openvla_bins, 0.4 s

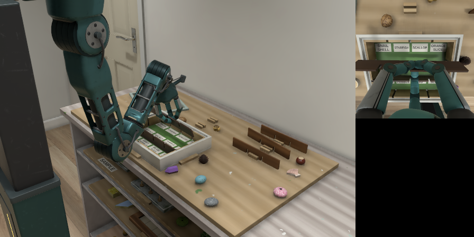R -23 -3 1303, 22 78 58, 18 56 -81, 1, tips 0 -7 151, 6 3 151, -11 6 153. Base. Camera 694, -1 -90 -45

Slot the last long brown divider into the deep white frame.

123 141 130 129 128 127 7 128 128 128 128 128 128 128 128 128 128 128 128
